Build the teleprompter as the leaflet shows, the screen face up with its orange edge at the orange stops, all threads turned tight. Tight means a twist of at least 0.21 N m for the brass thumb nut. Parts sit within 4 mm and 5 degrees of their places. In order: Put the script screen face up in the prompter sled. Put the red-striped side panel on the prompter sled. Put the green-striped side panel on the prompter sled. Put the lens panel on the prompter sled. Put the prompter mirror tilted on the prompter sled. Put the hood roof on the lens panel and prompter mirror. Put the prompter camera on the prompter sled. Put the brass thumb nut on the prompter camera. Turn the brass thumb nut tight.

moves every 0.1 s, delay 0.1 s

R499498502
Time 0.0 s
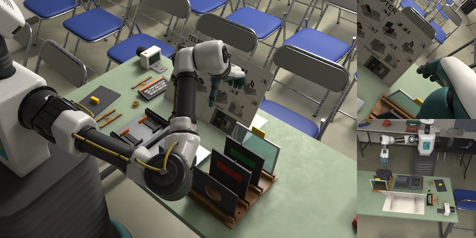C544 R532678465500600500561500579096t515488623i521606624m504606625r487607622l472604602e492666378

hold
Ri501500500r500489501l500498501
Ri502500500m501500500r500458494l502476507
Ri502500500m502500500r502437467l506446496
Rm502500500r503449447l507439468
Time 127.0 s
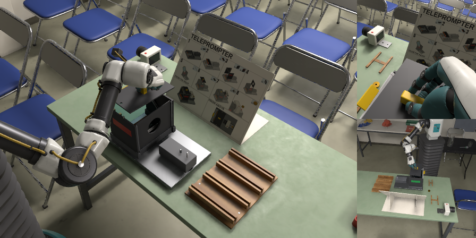C544 R468702499467589531563496577009t515532624i521558626m501556624r491540559l479539554e431683398

R501511492503497500500
hold
hold
hold
hold
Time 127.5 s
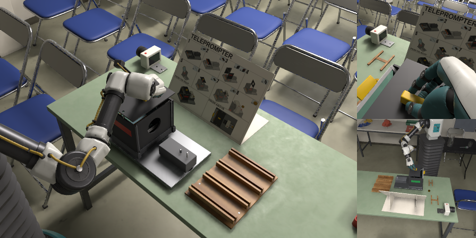C544 R469706497466588533561494579009t515532624i521558626m501556624r491540559l479539554e432680391

R499498500
R499502500
R498508500
R497512501500500499500
R498513500
R499510500
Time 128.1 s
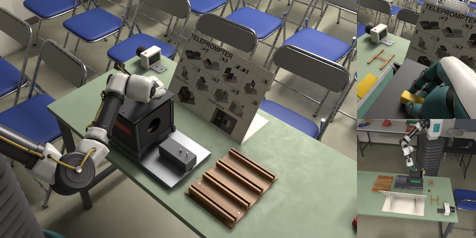C544 R468709497467588533561494579009t515532624i521558626m501556624r491540559l479539554e431682392

R499509500
R499505501
R499502500
hold
hold
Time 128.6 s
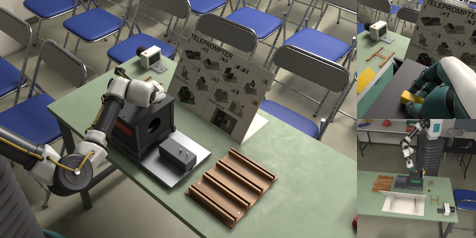C544 R469714497467589533561493579009t515532624i521558626m501556624r491540559l479539554e429685393

Rt497498499i500508500m499508499l500499500
Rt494481499i499508500m500508499
Rt495480499i498508500m500508499
Rt497482499i499508500m500509499
Rt499498500i501508500m501511501
Rt500506501m502508502
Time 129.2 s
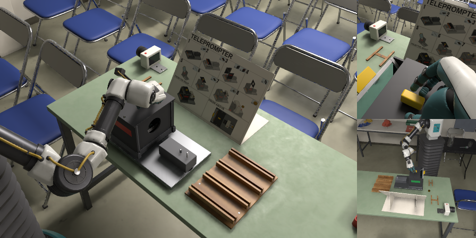C544 R469714497467589533561493579037t510515623i519567626m501565623r491540559l479538554e429685392

Rt500508501
Ri500500499m502500501
hold
hold
R500491499
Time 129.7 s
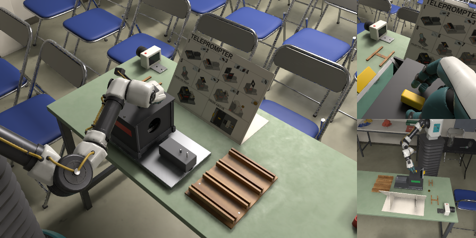C544 R469714497467589533561493579036t510521624i521572625m503573625r491540559l479538554e429685392

R502483498
R506472496500501500500
R511466495500503500500
R521468494500508500500
R530476495500513500500
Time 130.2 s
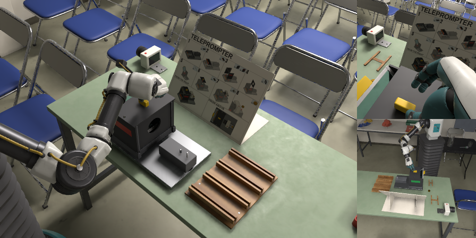C544 R472704495468589534563493578036t510521624i521572625m504573625r491540559l479538554e433679390

R532484497499515500500
R528489498499513500500
R519493499500509500500
R511495500500506499500
R504497500
